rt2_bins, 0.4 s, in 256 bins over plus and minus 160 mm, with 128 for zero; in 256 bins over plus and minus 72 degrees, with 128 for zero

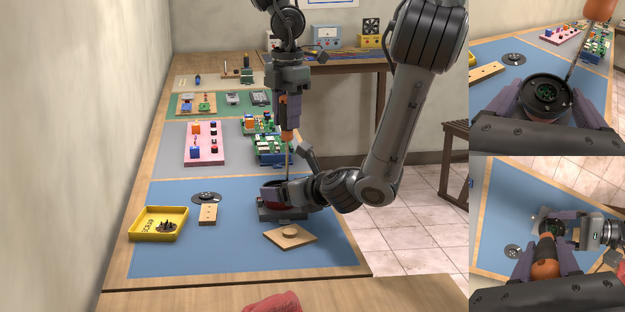R 328 5 201, 2 2 -100, -54 84 1, 33. L 343 37 57, 43 -85 -31, -89 -45 0, 81. Base. Camera 505 1181 544, -5 -94 -33, -100 7 -4

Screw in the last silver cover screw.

0 129 128 131 128 128 204 202 128 128 128 128 128 128 60 128 128 128
